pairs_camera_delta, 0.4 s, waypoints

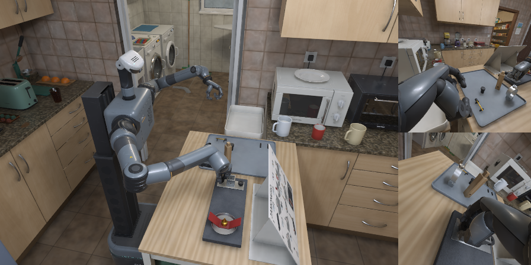R 109 232 1341, -1 83 56, 38 -52 77, 19, tips 15 30 123, 25 65 124, 6 67 124, -13 41 65. L 95 -202 1681, -9 99 -11, -95 -5 31, 12, tips 17 -26 108, 26 -66 109, 6 -44 74, -13 -40 66. Base. Camera 1005, 0 -83 -56

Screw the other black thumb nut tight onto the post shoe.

R: position x=+0 y=-1 z=+0 rotation rx=-0.2 ry=+1.2 rz=+0.4 grip=+10 thumb thumb_x=+1 thumb_y=-6 thumb_z=+1 index index_x=+0 index_y=+3 index_z=+1 middle middle_x=+0 middle_y=+6 middle_z=+1 ring ring_x=+0 ring_y=+0 ring_z=+1 | L: position x=+0 y=+0 z=+1 grip=-1 thumb thumb_x=+0 thumb_y=+0 thumb_z=+0 index index_x=+0 index_y=+0 index_z=+0 middle middle_x=+0 middle_y=+0 middle_z=+0 ring ring_x=+0 ring_y=+0 ring_z=-1 | base forward=+0 left=+0 turn_left=+0.0
